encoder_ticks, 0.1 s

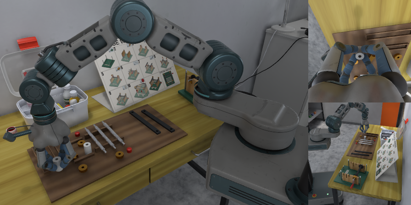R joints 6 -47 52 78 0 50 116, 580 296 61, 0 0 -100, 26 -97 0, 19, tips 0 -18 157, 19 0 157, 0 20 156, -19 0 156. Torso joints 582. Base. Camera 33 637 624, 44 -73 -52, -86 -51 0
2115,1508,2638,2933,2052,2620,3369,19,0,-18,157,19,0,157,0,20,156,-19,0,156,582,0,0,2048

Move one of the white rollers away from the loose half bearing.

2102,1505,2652,2933,2050,2606,3388,4,0,-13,154,9,0,152,0,11,152,-11,0,152,582,0,0,2048
